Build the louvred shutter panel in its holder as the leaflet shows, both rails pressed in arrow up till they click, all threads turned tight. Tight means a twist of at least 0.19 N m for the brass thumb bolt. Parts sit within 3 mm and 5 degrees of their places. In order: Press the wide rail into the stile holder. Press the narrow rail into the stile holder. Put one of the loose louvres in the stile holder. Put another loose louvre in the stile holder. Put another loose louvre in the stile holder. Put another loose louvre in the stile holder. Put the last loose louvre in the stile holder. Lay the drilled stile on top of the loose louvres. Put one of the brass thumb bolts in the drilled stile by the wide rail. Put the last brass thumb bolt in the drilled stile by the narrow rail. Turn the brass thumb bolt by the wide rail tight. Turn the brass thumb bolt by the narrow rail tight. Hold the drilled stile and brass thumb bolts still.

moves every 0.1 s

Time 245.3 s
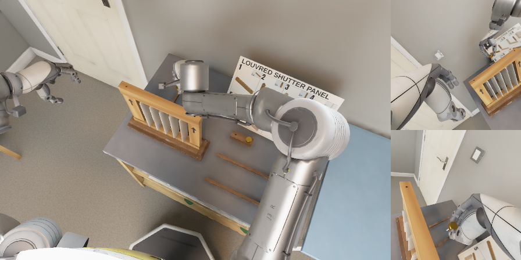C565 R480691381488599499484499599017t516533634i526566636m506566635r489546560e549605296 L400664360515597516449522417060t512487634i525411635m506411635r489456571e316630269

R447477508502493497500t500514496e453492510 L496495499
R446480507501493496500t500514496
R444483506501494496500t500514496 L501498499
R443489505502494496500t500514496
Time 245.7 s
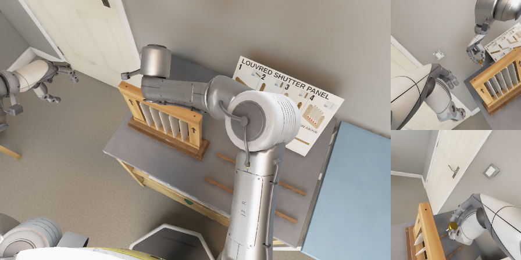C565 R456683385495600499474500597017t516533634i526566636m506566635r489546560e529603300 L400663360515598516449521416060t512487634i525411635m506411635r489456571e316630269

R446495504502495495500t500514496e451512510
R451500502501496496500t500514496e452513508
R461504499501497498500t500514496
R474506498501499499500t500514496 L501499498
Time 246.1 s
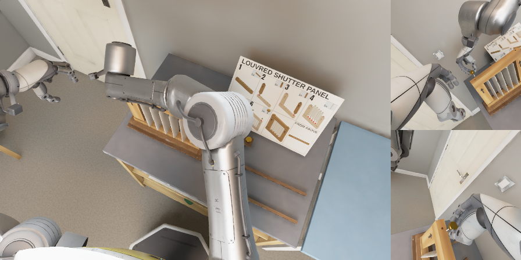C565 R436684386500600499469501595017t516533634i526566636m506566635r489546560e510607303 L399663360515598516449522416060t512487634i525411635m506411635r489456571e316630269

R487504498t500514496
R496502498t500514496
R500500498t500514496
Rt499514496
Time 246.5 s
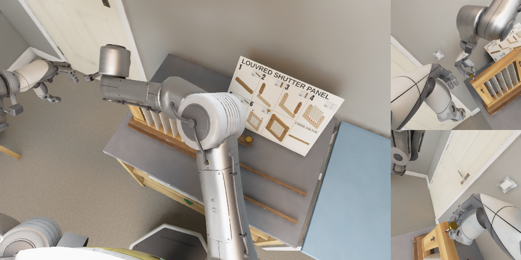C565 R434686386500600500469500595017t516533634i526566636m506566635r489546560e507609304 L400663360515598516449521416060t512487634i525411635m506411635r489456571e316630269

Rt499514496
Rt499514496i498491497
Rt499514496m500496498
Rt499514496
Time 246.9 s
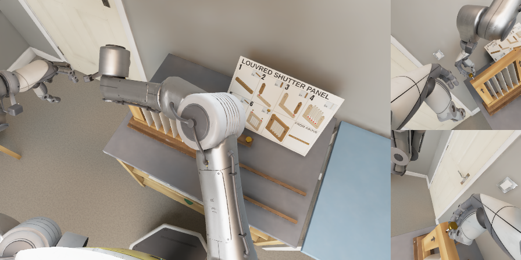C565 R433686386500600500469500595017t516533634i526566636m506566635r489546560e506609304 L399663360515598516449521416060t512487634i525411635m506411635r489456571e316630269

Rt499514496
Rt499514496
R502498498t499514496 L502499498
Rt499514496
R502498498t499514496
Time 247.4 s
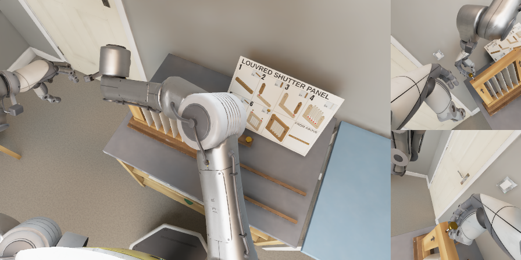C565 R434685385500600500469500595017t516533634i526566636m506566635r489546560e507609304 L400663360515598516449522416060t512487634i525411635m506411635r489456571e316630269

Rt499514496 L501498498
Rt499514496m500496499
Rt499514496
R502500498t499514496
R503502498500500501500t499514496
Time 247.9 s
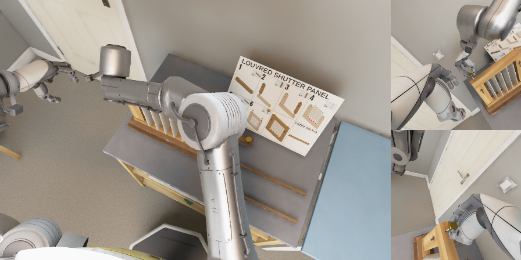C565 R434686385500600500469500595017t516533634i526566636m506566635r489546560e507609304 L400663360515598516449522416060t512487634i525411635m506411635r489456571e316630269

R503503498500500502500t499514496
R502502498t498514496
R501501498t498514496
R500501498t498514496
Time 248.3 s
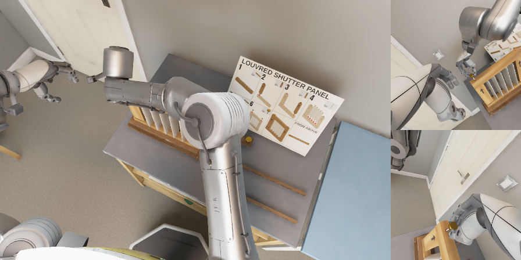C565 R435687385498600500469500595017t516533634i526566636m506566635r489546560e508609304 L400663360515598516449521416060t512487634i525411635m506411635r489456571e316630269

R500501498t498514496
R501501498501500500500t498514496
R502503498t498514496i498490497
R502504499t498514496
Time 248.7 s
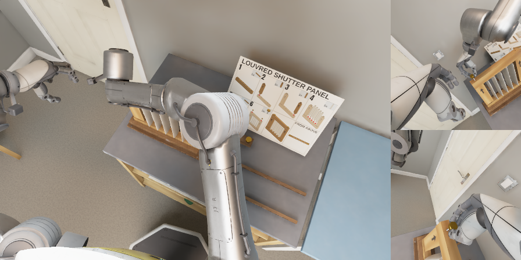C565 R435688385498600500469499595017t516533634i526566636m506566635r489546560e508609304 L400663360515598516449522416060t512487634i525411635m506411635r489456571e316630269

R501506499t498514496
R501508498t498514496
R501508498t498514496e495505502
R501507498t498514496
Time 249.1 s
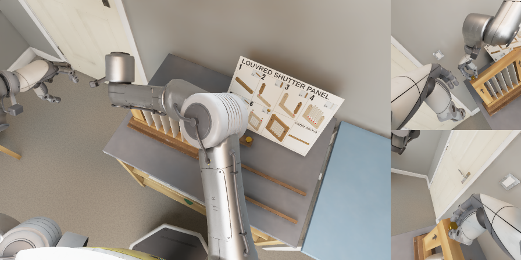C565 R435692385498600500469499595017t516533634i525566636m506566635r489546560e507611305 L400663360515598516449521416060t512487634i525411635m506411635r489456571e316630269

R501506498t498514496
R501504498t498514496
R501502498t498514496
Rt497514496
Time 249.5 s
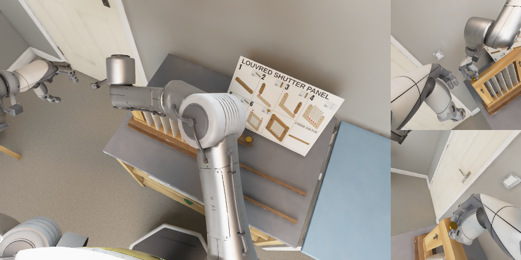C565 R434694385498600500469499595017t516533634i525566636m506566635r489546560e507612305 L400663360515598516449522416060t512487634i525411635m506411635r489456571e316630269

Rt497514496
Rt497514496
Rt497513496
Rt498507498i499494498m500498499
Rt500501500i500500501m500499500
Rt500499500i500501500m500501500
Rm500501500
Rt500499500i500501499m500501500
Rt500499500m500501500
R501498498t499495500i499505500m500506500
